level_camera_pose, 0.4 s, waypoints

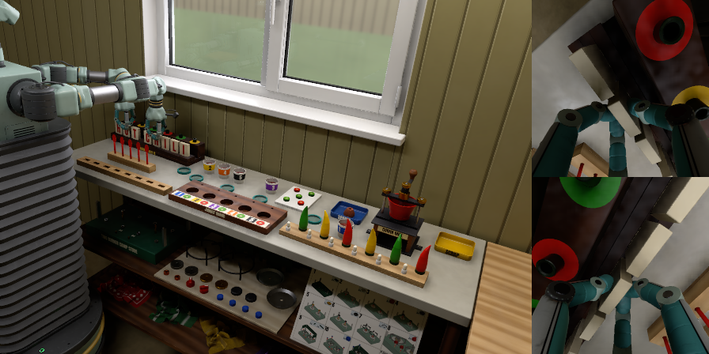R -454 723 1922, -1 100 3, -52 2 -85, 6, tips 0 -17 145, 4 7 143, -5 7 142. L -626 723 2031, 2 100 0, 55 -1 83, 7, tips 0 16 145, 5 -8 142, -5 -8 142. Base. Camera 809, 3 42 91, 100 -7 0
R387681730499600503448502415006t500500500i500500500m500500500 L344681758502600500555499583007t500500500i500500500m500500500 B500500500

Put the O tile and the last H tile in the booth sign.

R387680730500600502449501414009t500497500i502501500m498501500 L344680758502600500555499584010t500502500i502499500m498499500 B499499500
